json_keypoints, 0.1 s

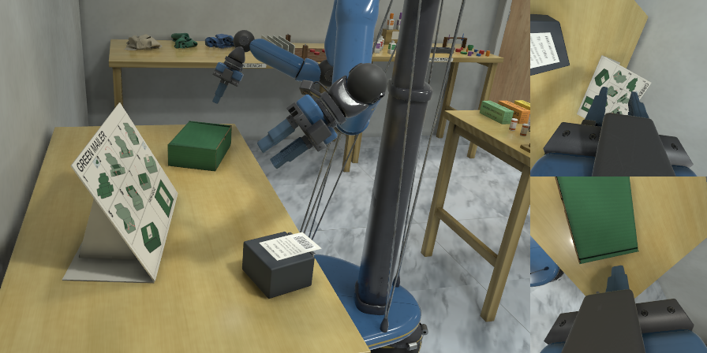R 509 -140 156, 36 25 -90, 93 -2 37, 0. L 240 682 302, 75 22 -63, 53 38 76, 40. Base. Camera 170 1614 671, 8 -91 -41, -99 -11 6
{"right": {"points": [466.0, -169.6, 264.3, 500.0, -139.6, 152.7, 518.6, -139.9, 160.1]}, "left": {"points": [150.3, 654.7, 377.5, 255.7, 692.9, 325.2, 224.3, 670.4, 279.7]}, "base": [0.0, 0.0, 0.000]}

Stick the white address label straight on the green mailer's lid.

{"right": {"points": [460.9, -172.0, 266.2, 495.6, -141.6, 155.0, 514.1, -141.9, 162.5]}, "left": {"points": [144.3, 652.1, 380.0, 249.9, 690.5, 328.5, 218.9, 668.1, 282.7]}, "base": [-40.5, -21.1, -0.001]}
